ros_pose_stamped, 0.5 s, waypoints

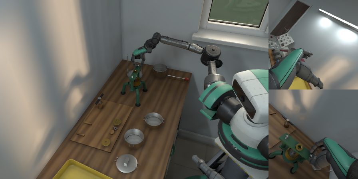R 175 -762 227, -2 -1 -100, 70 -71 -1, 17, tips 14 31 124, 23 63 125, 6 63 126, -10 40 66, -21 39 60. L 569 103 539, 29 -96 -4, -95 -28 -15, 96, tips 15 12 123, 21 -106 124, 4 -106 125, -13 -107 122, -28 -104 102. Base. Camera 833 303 1068, -39 -66 -64, -86 51 0
right_pose: {position: {x: 0.1753, y: -0.7619, z: 0.2273}, orientation: {x: 0.925, y: 0.381, z: -0.009, w: 0.000}}
right_gripper: {position: 0.0174}
right_thumb: {thumb_x: 0.0135, thumb_y: 0.0307, thumb_z: 0.1240}
right_index: {index_x: 0.0234, index_y: 0.0626, index_z: 0.1255}
right_middle: {middle_x: 0.0064, middle_y: 0.0635, middle_z: 0.1257}
right_ring: {ring_x: -0.0100, ring_y: 0.0400, ring_z: 0.0660}
right_little: {little_x: -0.0214, little_y: 0.0391, little_z: 0.0598}
left_pose: {position: {x: 0.5689, y: 0.1029, z: 0.5392}, orientation: {x: 0.545, y: -0.472, z: 0.585, w: 0.371}}
left_gripper: {position: 0.0960}
left_thumb: {thumb_x: 0.0151, thumb_y: 0.0120, thumb_z: 0.1231}
left_index: {index_x: 0.0211, index_y: -0.1056, index_z: 0.1242}
left_middle: {middle_x: 0.0040, middle_y: -0.1062, middle_z: 0.1253}
left_ring: {ring_x: -0.0126, ring_y: -0.1069, ring_z: 0.1215}
left_little: {little_x: -0.0281, little_y: -0.1044, little_z: 0.1022}
base: {forward: 0.0000, left: 0.0000, turn_left: 0.000}

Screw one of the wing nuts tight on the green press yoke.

right_pose: {position: {x: 0.1766, y: -0.7647, z: 0.2270}, orientation: {x: 0.999, y: 0.041, z: -0.009, w: -0.002}}
right_gripper: {position: 0.0152}
right_thumb: {thumb_x: 0.0158, thumb_y: 0.0317, thumb_z: 0.1250}
right_index: {index_x: 0.0234, index_y: 0.0624, index_z: 0.1259}
right_middle: {middle_x: 0.0065, middle_y: 0.0618, middle_z: 0.1248}
right_ring: {ring_x: -0.0100, ring_y: 0.0399, ring_z: 0.0664}
right_little: {little_x: -0.0211, little_y: 0.0391, little_z: 0.0599}
left_pose: {position: {x: 0.5689, y: 0.1027, z: 0.5392}, orientation: {x: 0.544, y: -0.473, z: 0.585, w: 0.371}}
base: {forward: 0.0000, left: -0.0001, turn_left: 0.000}
